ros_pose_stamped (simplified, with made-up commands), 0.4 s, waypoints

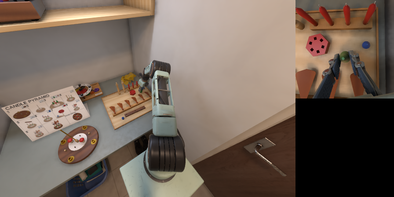R 694 -264 50, 33 9 -94, 25 -97 -1, 26. Base. Camera -13 93 789, 56 -35 -74, -53 -85 0
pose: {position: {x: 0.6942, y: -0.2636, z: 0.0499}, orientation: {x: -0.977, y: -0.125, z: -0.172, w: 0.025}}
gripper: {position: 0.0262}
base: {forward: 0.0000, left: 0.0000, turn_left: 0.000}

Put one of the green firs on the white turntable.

pose: {position: {x: 0.6809, y: -0.2167, z: 0.0801}, orientation: {x: -0.968, y: -0.182, z: -0.172, w: 0.034}}
gripper: {position: 0.0224}
base: {forward: -0.0001, left: 0.0001, turn_left: 0.000}
